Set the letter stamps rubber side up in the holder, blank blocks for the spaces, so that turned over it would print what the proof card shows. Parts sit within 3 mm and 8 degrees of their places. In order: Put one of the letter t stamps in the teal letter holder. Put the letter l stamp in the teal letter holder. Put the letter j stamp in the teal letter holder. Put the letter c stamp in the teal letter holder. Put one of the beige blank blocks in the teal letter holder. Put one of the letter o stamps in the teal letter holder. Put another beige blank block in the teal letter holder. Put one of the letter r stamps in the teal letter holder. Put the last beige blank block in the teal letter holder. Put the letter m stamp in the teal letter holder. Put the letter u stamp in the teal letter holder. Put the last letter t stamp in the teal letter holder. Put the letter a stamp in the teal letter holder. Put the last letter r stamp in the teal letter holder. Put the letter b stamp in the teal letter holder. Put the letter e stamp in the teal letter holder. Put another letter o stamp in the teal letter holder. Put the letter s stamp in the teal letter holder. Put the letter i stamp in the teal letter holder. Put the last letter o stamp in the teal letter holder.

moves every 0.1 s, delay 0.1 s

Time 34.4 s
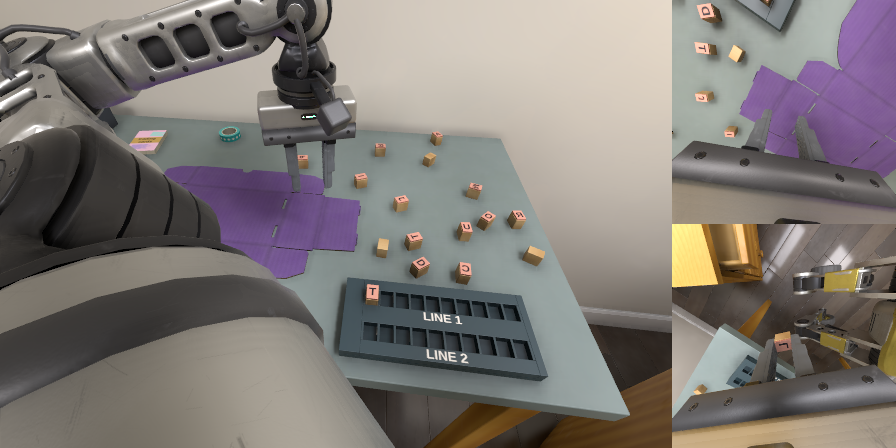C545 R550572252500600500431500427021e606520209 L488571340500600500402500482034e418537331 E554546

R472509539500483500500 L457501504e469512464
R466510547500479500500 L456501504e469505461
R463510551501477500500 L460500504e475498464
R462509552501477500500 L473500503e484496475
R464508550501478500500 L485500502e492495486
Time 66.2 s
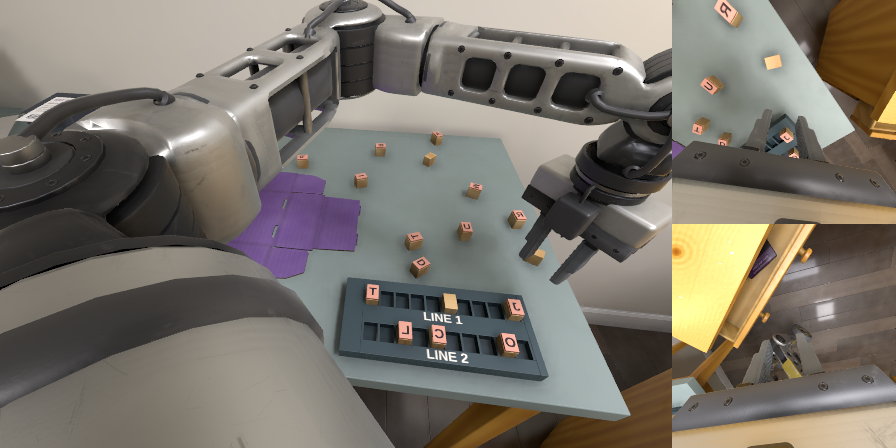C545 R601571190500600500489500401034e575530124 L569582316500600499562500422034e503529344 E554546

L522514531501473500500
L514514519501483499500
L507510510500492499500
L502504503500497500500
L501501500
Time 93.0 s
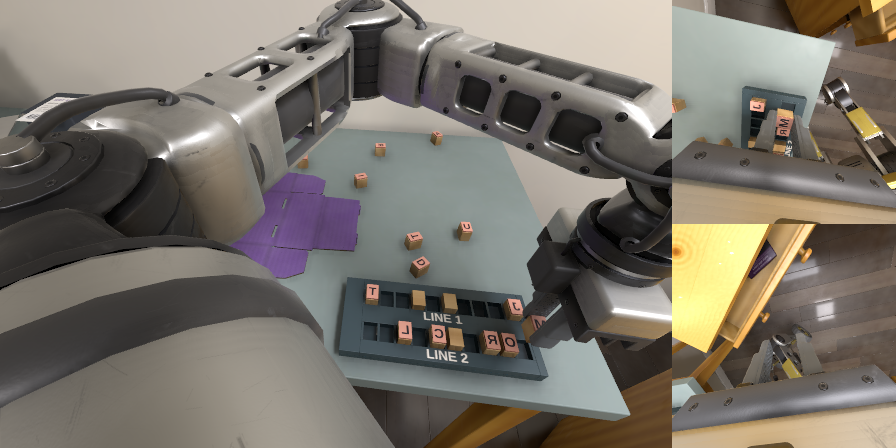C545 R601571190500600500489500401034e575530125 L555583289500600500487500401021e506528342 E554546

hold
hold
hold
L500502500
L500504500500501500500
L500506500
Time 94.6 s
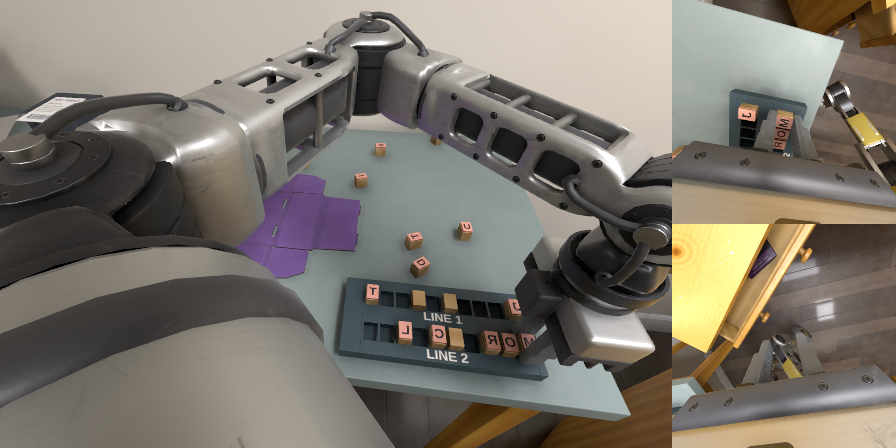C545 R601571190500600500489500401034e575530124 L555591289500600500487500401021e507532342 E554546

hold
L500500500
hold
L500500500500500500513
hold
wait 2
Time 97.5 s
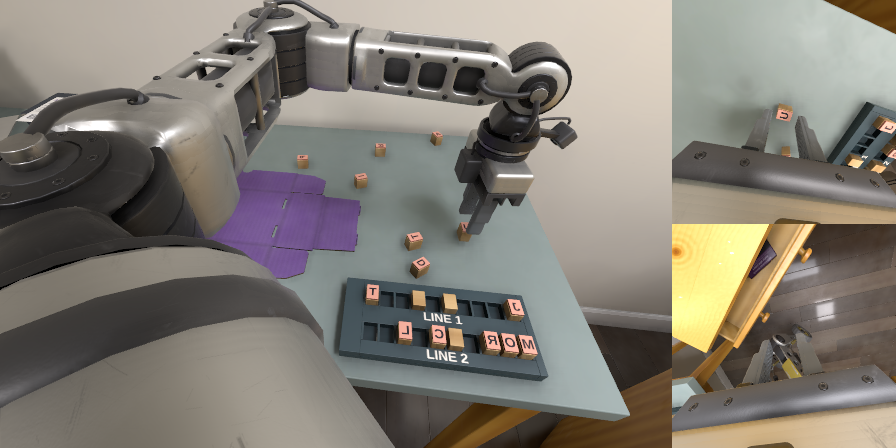C545 R601572190500600500489500401034e575530124 L552590338500600500498500400034e482532351 E554546

L501512500
L500508500
L500504500500500500466
hold
hold
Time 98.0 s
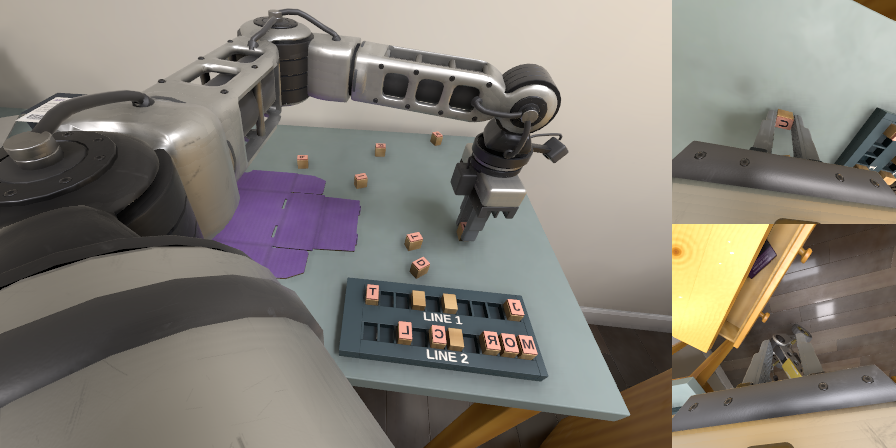C545 R601572190500600500489500401034e575530124 L553594338500600500498500400021e482533351 E554546

hold
L500498500
L500491500
L500482500
L500479499
L500481496
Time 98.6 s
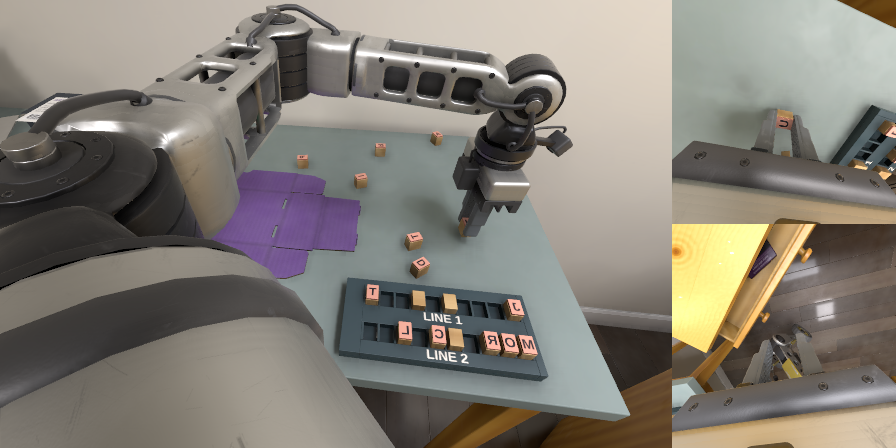C545 R601572190500600500489500401034e575530124 L553589338500600500498500400021e482531351 E554546

L500482488500501500500
L499483477500502500500
L499486463500503500500
L499489451500503500500
L498496445500504501500e521495495
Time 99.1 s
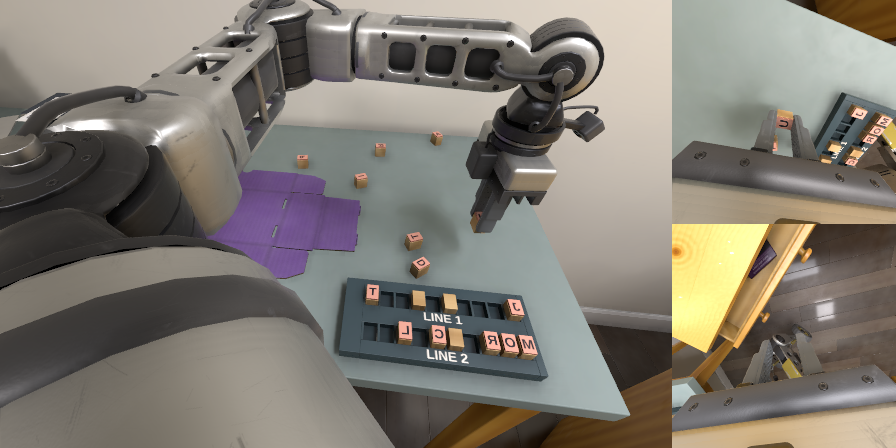C545 R601572190500600500489500401034e575530124 L552580325500600500495500400021e486528350 E554546

L498502447499504501500e524496493
L499509456499503500500
L499511467499502500500
L499509480
L500506491500501500500
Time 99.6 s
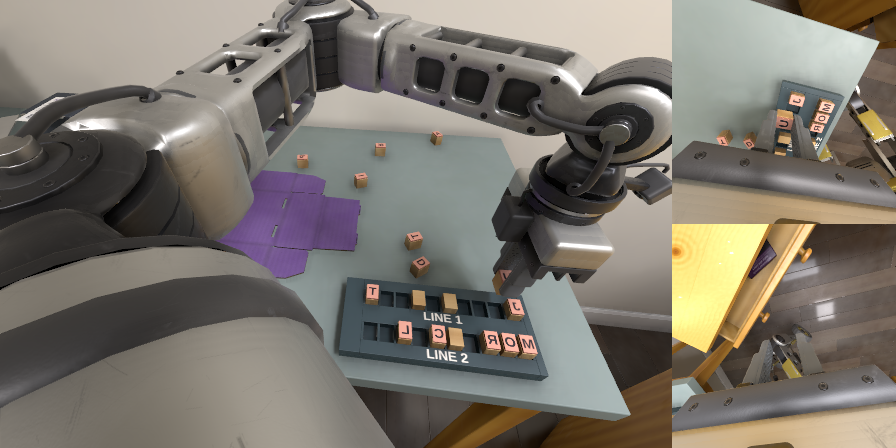C545 R601571190500600500489500401034e575530124 L552582302500600500489500401021e495528347 E554546

L500503497
hold
hold
hold
L500502500500501500500
L500505500500502500500
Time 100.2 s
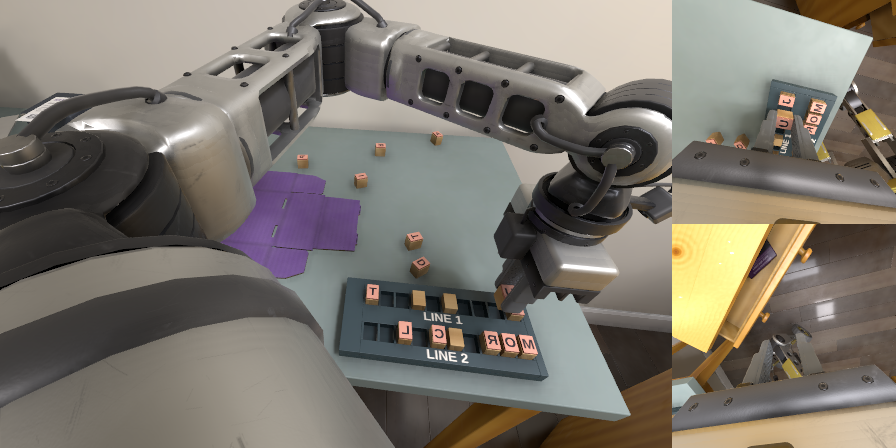C545 R601571190500600500489500401034e575530124 L552584301500600500489500401021e496528347 E554546

L500506500
L500506500
L500506500
L500506500
L500505500
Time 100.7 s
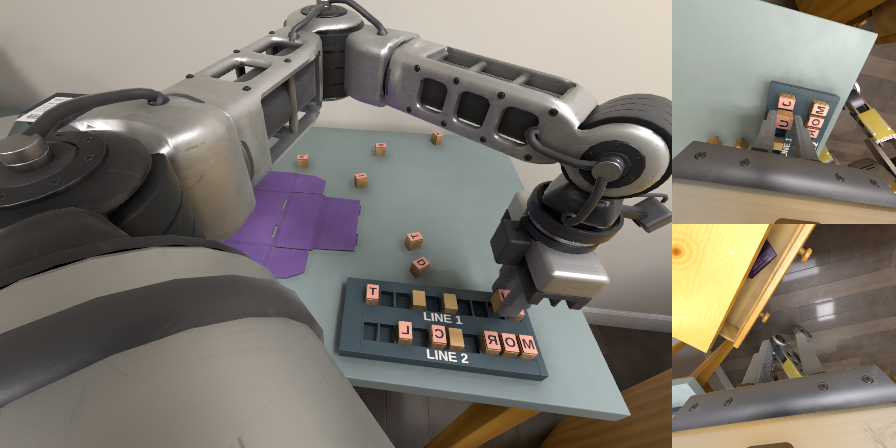C545 R601571190500600500489500401034e575530124 L552587301500600500487500401021e496530347 E554546

L500506500
L500506500
L500506500
L500505500
L500505500
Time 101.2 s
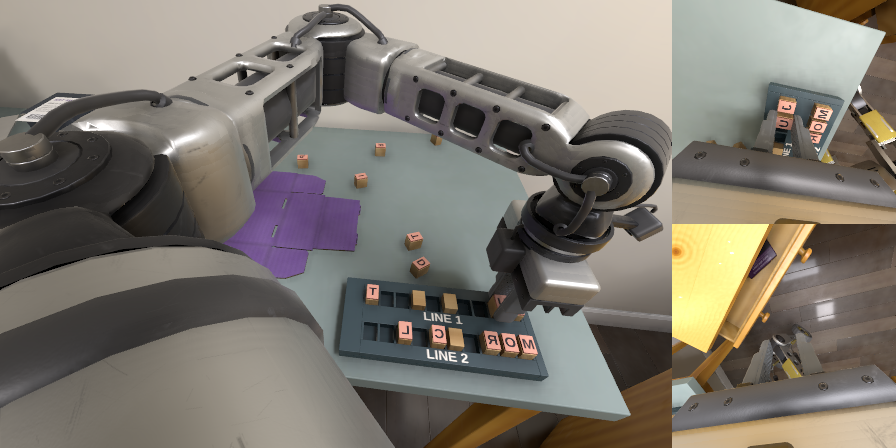C545 R601571190500600500489500401034e575530124 L552590301500600500487500401021e496532347 E554546

L500504500
hold
hold
L500500500500500500513
hold
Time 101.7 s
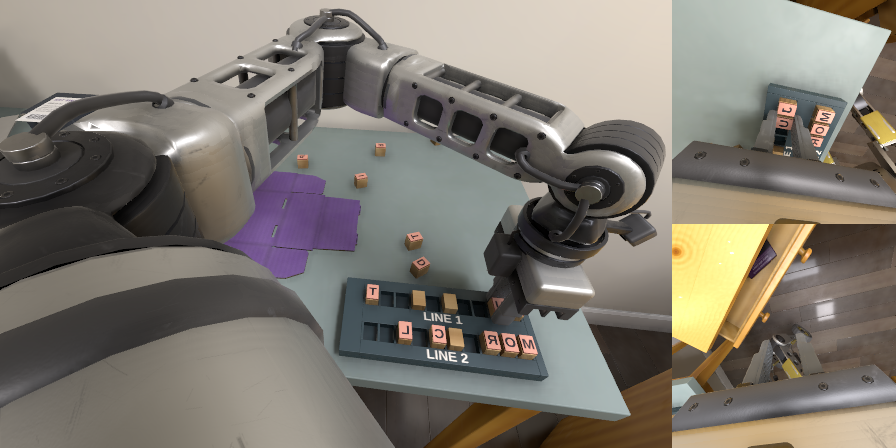C545 R601571190500600500489500401034e575530124 L552591301500600500487500401023e496532347 E554546

hold
L500496500
L500491500
L499487501500502500500
L498486504500504500500
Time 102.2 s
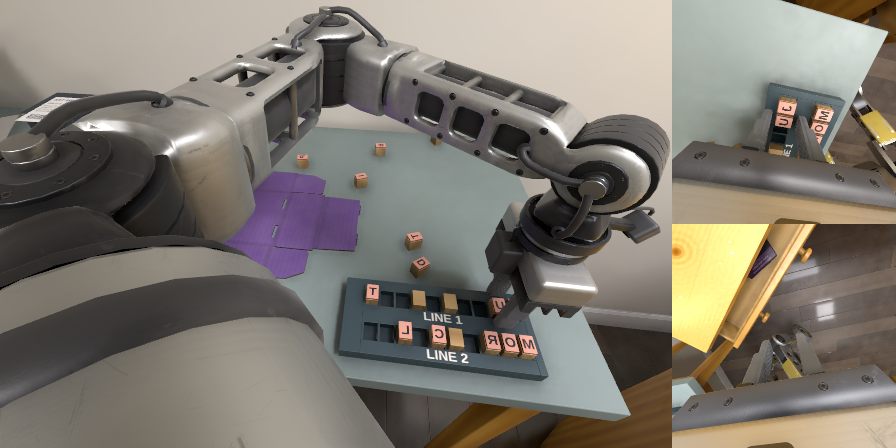C545 R601571190500600500489500401034e575530124 L552589301500600500487500401034e496531347 E554546

L493486511500511500500
L487486519500519500500
L481489529500529500500
L475494538500539500500
L472499543500544500500
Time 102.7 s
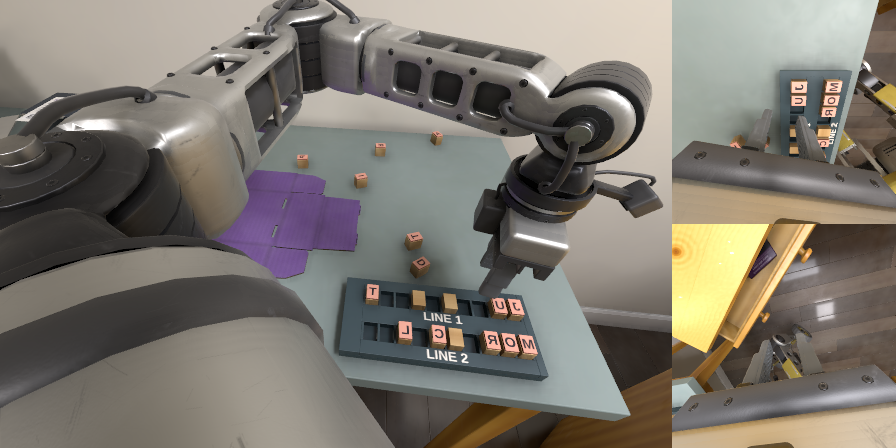C545 R601571190500600500489500401034e575530124 L545582311500600500453500411034e482529351 E554546

L471503543500545500500
L475507538500540500500e459501501
L479512531500533500500
L486512521500523500500
L492510512500513501500
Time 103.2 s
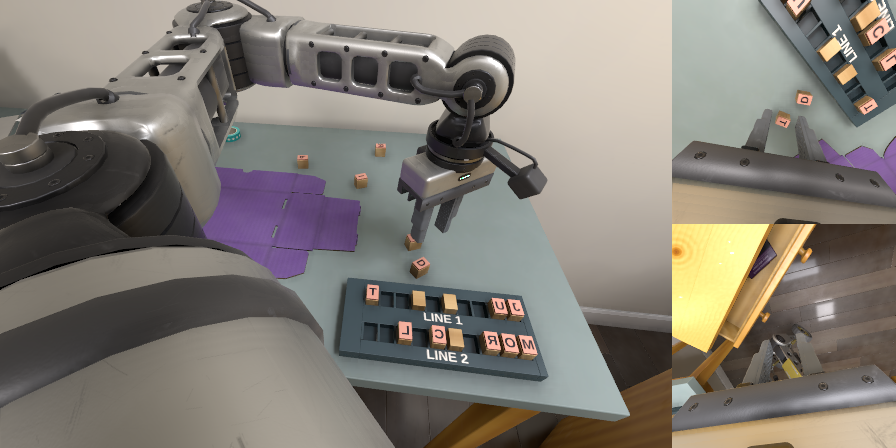C545 R601572190500600500489500401034e575530124 L532586330500600500407500462034e462531351 E554546

L497505505
L500502501501502500500
L500500500
L500500500500500500500
hold
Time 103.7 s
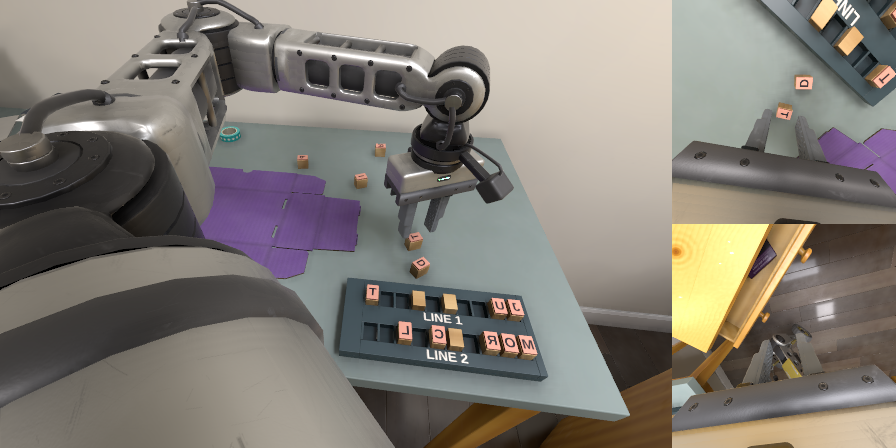C545 R601572190500600500489500401034e575530124 L530588332500600500405500470034e461531351 E554546

L501504499500498500500
L501510499500497500500
L500513499500497500500
L499513500
L500510500
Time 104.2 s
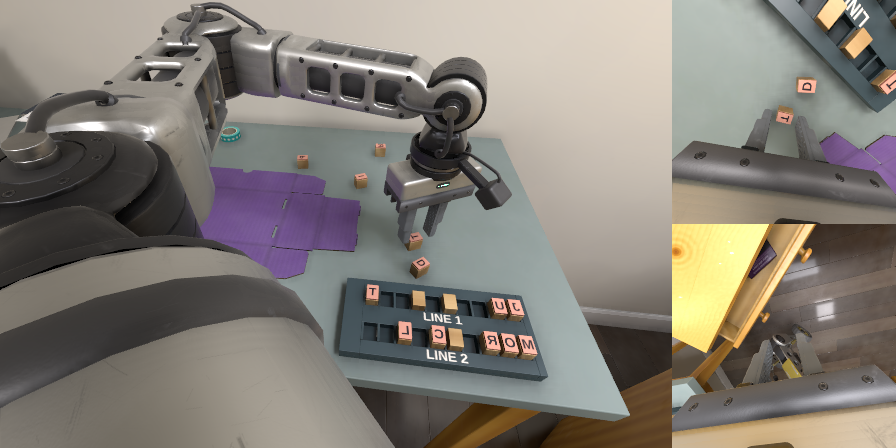C545 R601572190500600500489500401034e575530124 L531592332500600500406500466034e461533351 E554546

L500505500500500500466
hold
hold
L500500500
hold
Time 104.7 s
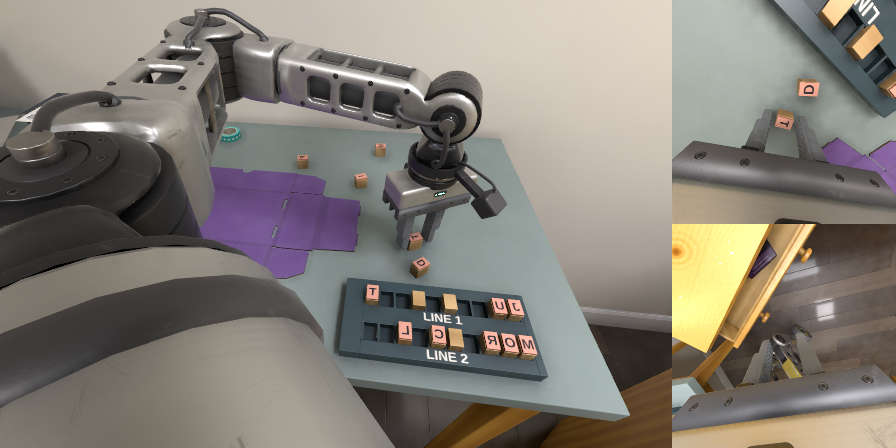C545 R601572190500600500489500401034e575530124 L531594332500600500406500466029e461533351 E554546

hold
hold
L500494500
L500485500
L500480500500501500500
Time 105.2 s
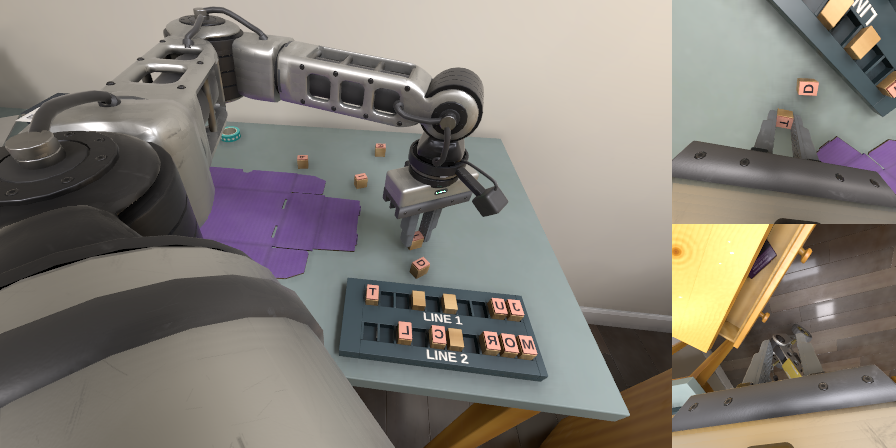C545 R601572190500600500489500401034e575530124 L531592332500600500406500466021e461533351 E554546

L500482499500502500500
L501485496500507500500
L503488493500514500500
L505489488500524500500
L507488482500534500500
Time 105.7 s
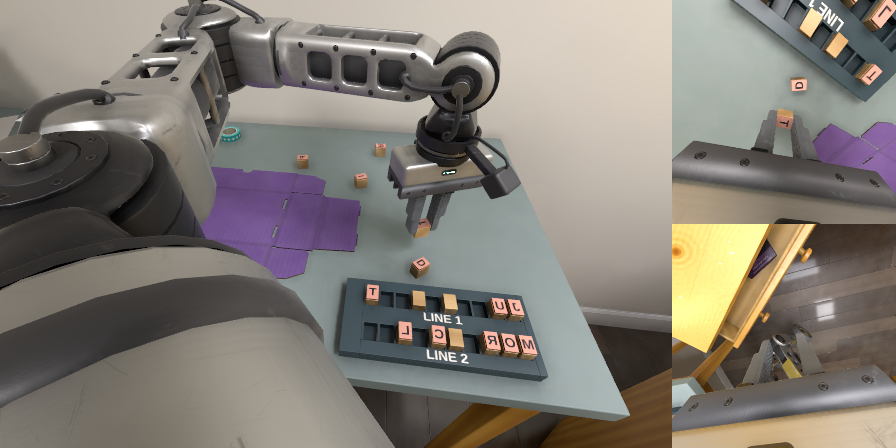C545 R601572190500600500489500401034e575530124 L532583329500600500401500487021e463530351 E554546

L508489478500541500500e518492500
L509492477500545500500
L509496477500547500500
L508499476499548500500
L508501475499547500500
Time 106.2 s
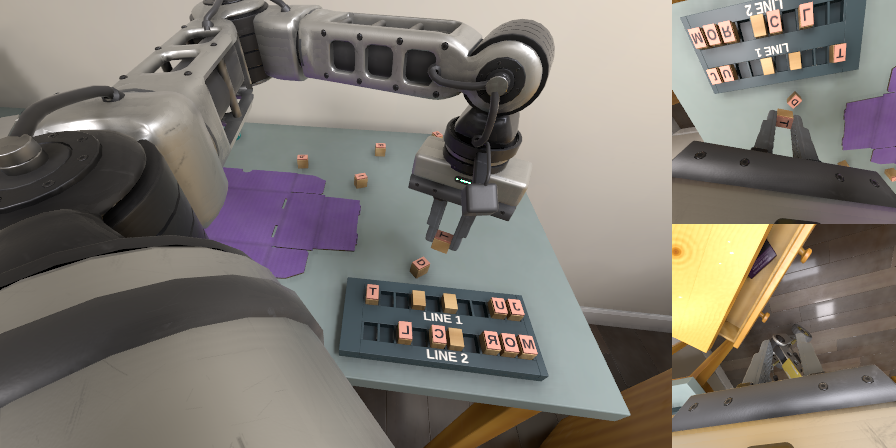C545 R601571190500600500489500401034e575530124 L536579318500600500418500557021e471528351 E554546

L509501475500547500500
L509503476500546500500e525499496
L508506478500544500500e521501497
L507508481500538500500e518502497
L505509485500530500500
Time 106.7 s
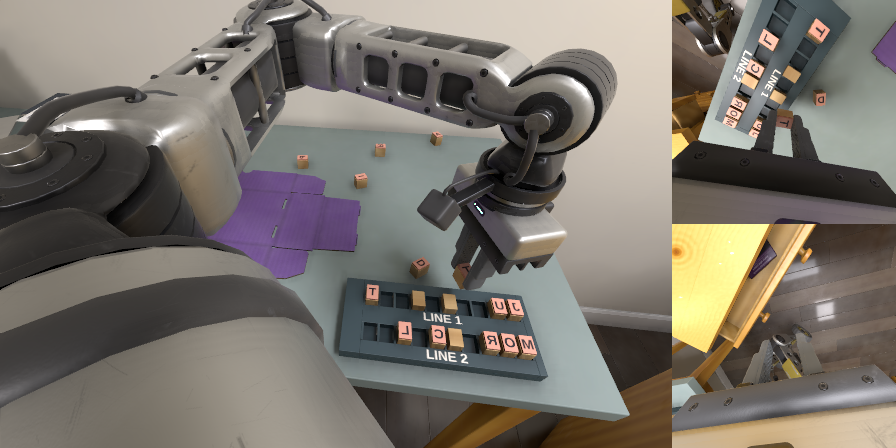C545 R601572190500600500489500401034e575530124 L541582305500600500493500600021e485529350 E554546

L503507491500519500500
L502504495500509500500
L501502498500503500500
L500501500500501500500
hold
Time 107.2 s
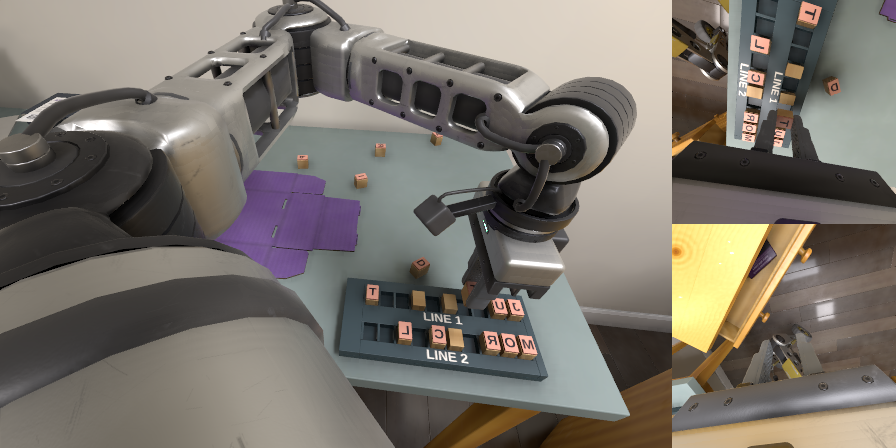C545 R601572190500600500489500401034e575530124 L542584302500600500512500599021e487530349 E554546

L500500500
hold
L500501500
L500504500500501500500
L500506500
L500506500
L500506500
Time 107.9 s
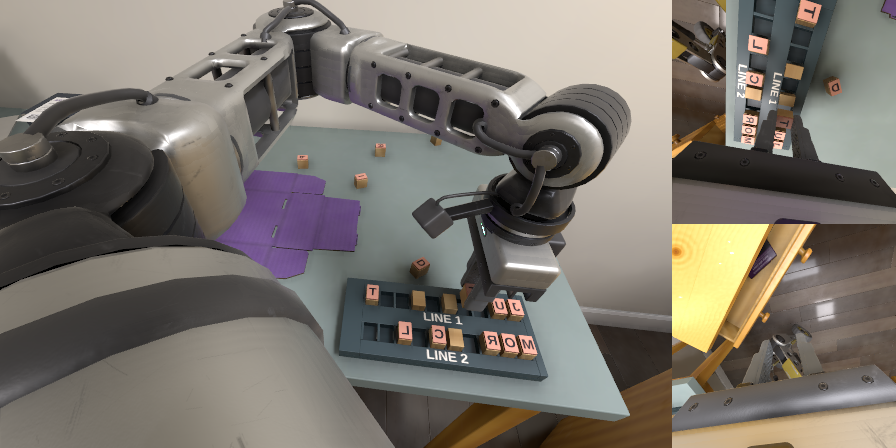C545 R601572190500600500489500401034e575530124 L542586302500600500513500599021e487531349 E554546

L500506500
L500506500
L500506500
L500506500
L500505500
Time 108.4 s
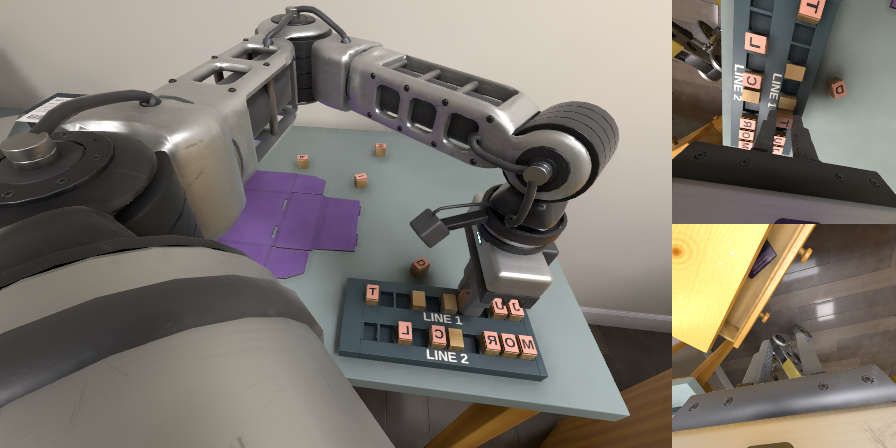C545 R601572190500600500489500401034e575530124 L542589302500600500513500599021e487533349 E554546

L500505500
L500505500
L500504500
hold
hold
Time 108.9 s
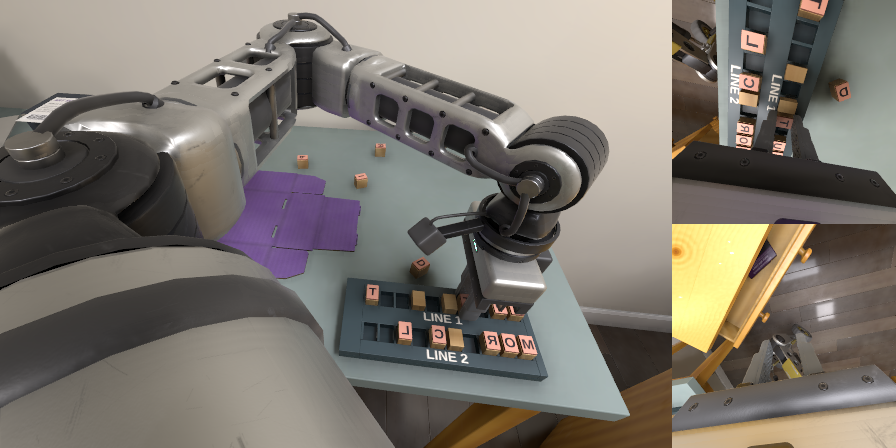C545 R601572190500600500489500401034e575530124 L542591302500600500513500599021e487534349 E554546

L500500500500500500513
hold
hold
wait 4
L500499500
L500497500
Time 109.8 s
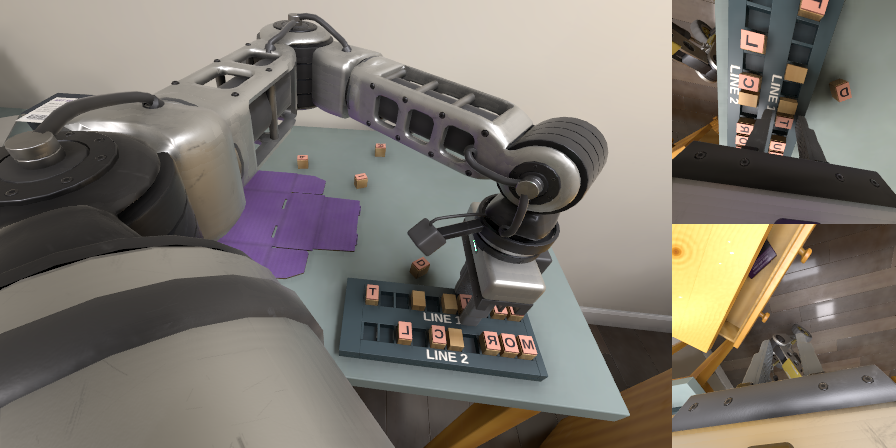C545 R601572190500600500489500401034e575530124 L542591302500600500513500599034e487534349 E554546

L500493500
L500489500
L501486502500498500500
L501484505500496501500
L501483510500491503500
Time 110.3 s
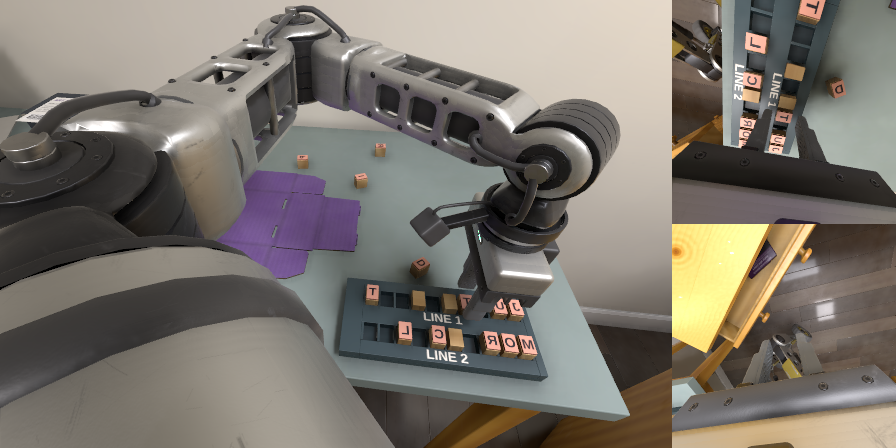C545 R601572190500600500489500401034e575530124 L542586303500600500511500599034e487531349 E554546

L501482516500484505500
L502483524500477506500
L503485530499471508500
L503489536497466509500
L504493542496461510500e493494501
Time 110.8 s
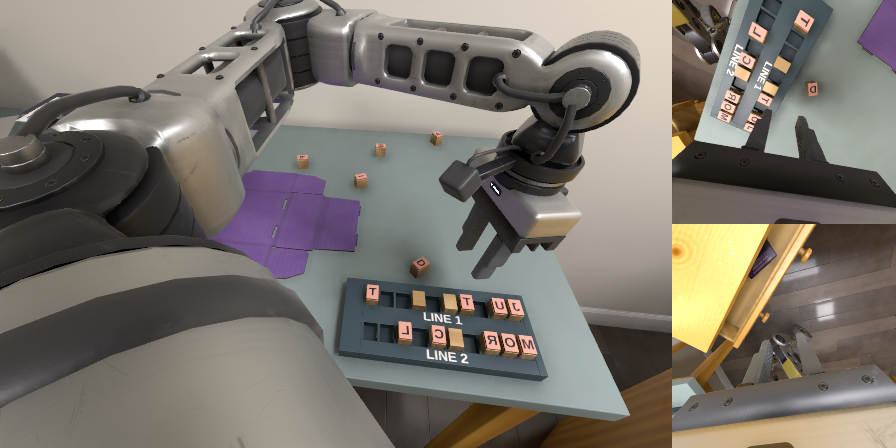C545 R601572190500600500489500401034e575530124 L543577314489599496472500596034e485528350 E554546

L504496547494455511500
L505497551492451510500
L505499554489448509500
L506499557487446507500
L506500559485444504500
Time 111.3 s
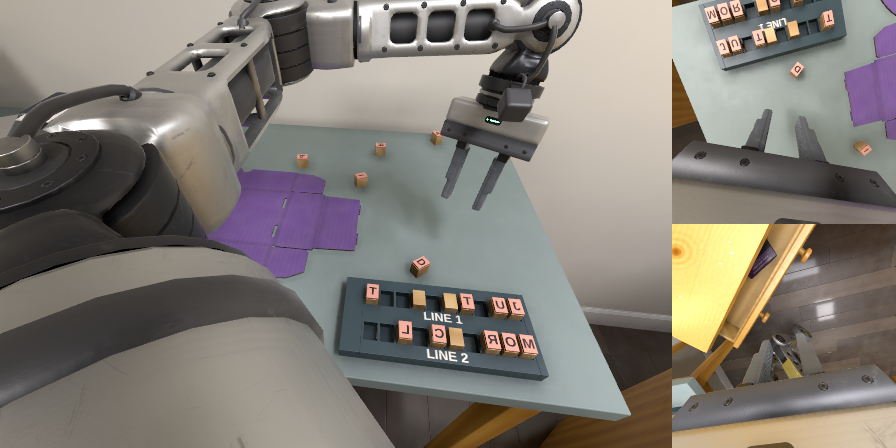C545 R601571190500600500489500401034e575530124 L545575341486594467408500539034e481529351 E554546

L506500561485442501500
L506500561485442497500
L506499560486443494500
L506499558488444491500e473505503
L506499556490446490500
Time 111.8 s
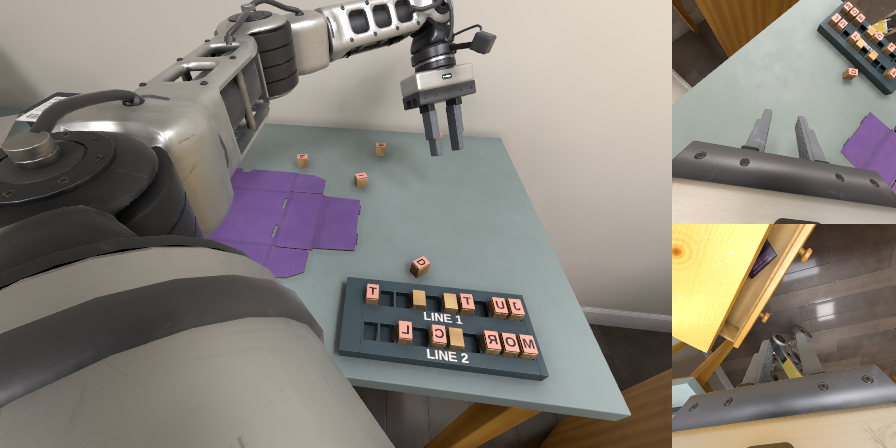C545 R601571190500600500489500401034e575530124 L548574373536580452420500440034e472533351 E554546

L505501553493450489500
L506503549496454488500
L505505544498458488500
L504508538499463489500
L504512531501469491500
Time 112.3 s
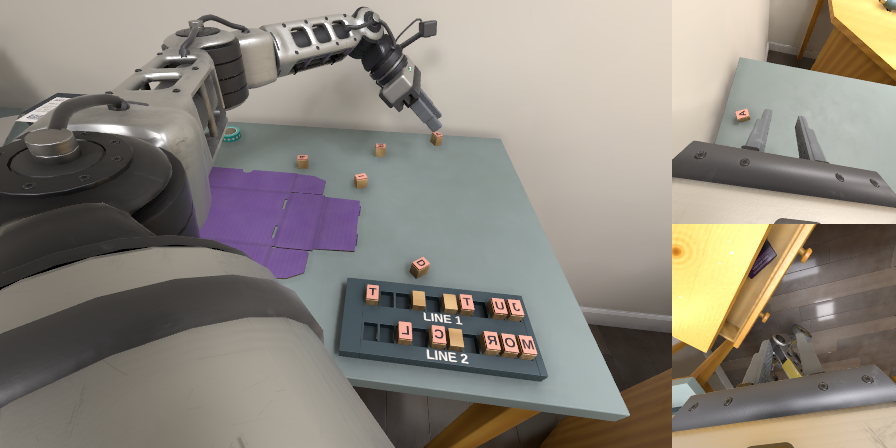C545 R601572190500600500489500401034e575530124 L550576399577564494494499400034e456537350 E554546

L504515525502475493500
L503517517502482495500
L502518511501489497500
L501517506501495499500
L500515502500498500500
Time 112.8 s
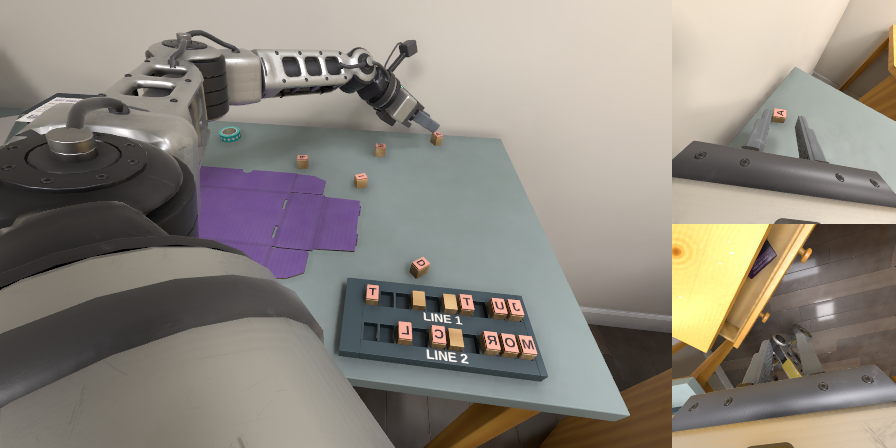C545 R601572190500600500489500401034e575530124 L551585409579556523529500404034e455540350 E554546

L500511500
L500507499
L501504500
hold
L500500500
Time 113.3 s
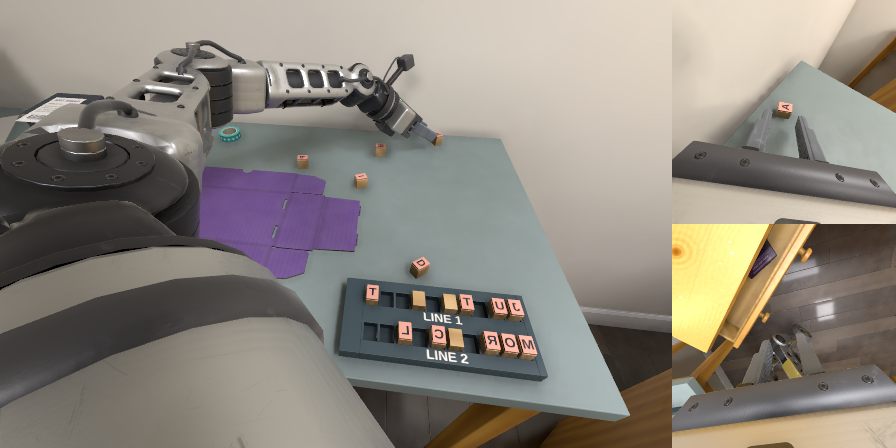C545 R601572190500600500489500401034e575530124 L551589409579556524529500404034e455541349 E554546

hold
hold
L500501500500501500500
L501502501500502499500
L503503501
L505503500500501500500
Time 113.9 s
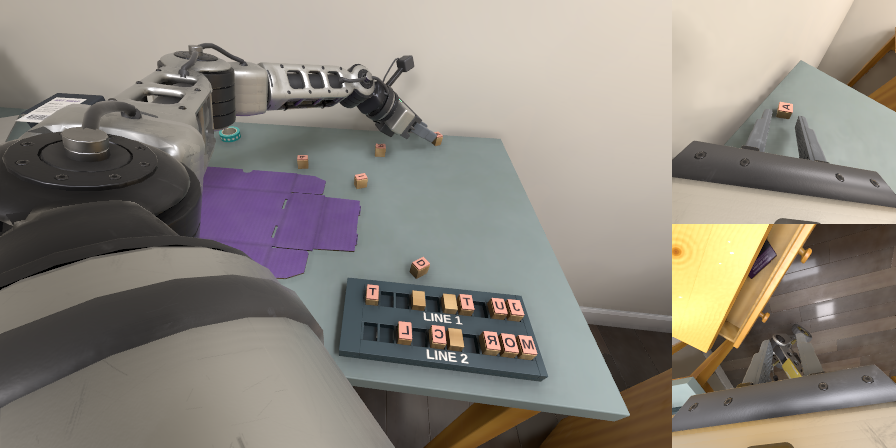C545 R601572190500600500489500401034e575530124 L551590410580556523528499404034e456542349 E554546

L505503501
L505503501
L505504501
L505504501
L504503502
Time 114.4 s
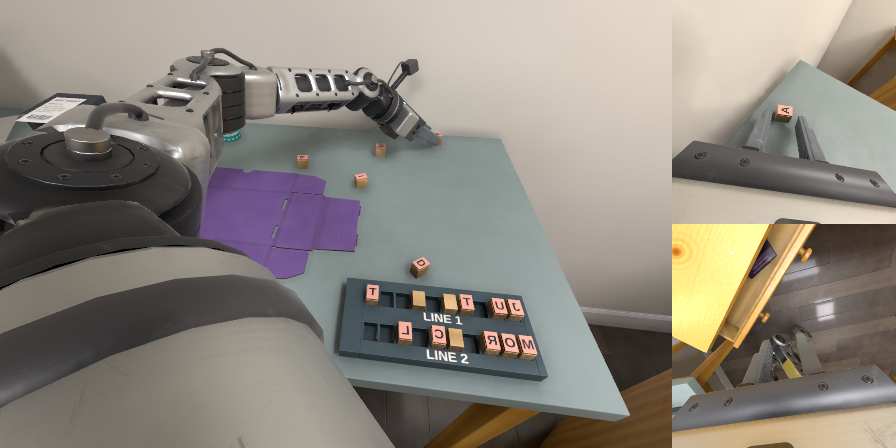C545 R601572190500600500489500401034e575530124 L554592410580556522527500404034e459543350 E554546

L504503502
L505503501
L505504500
L504503502
L504502502
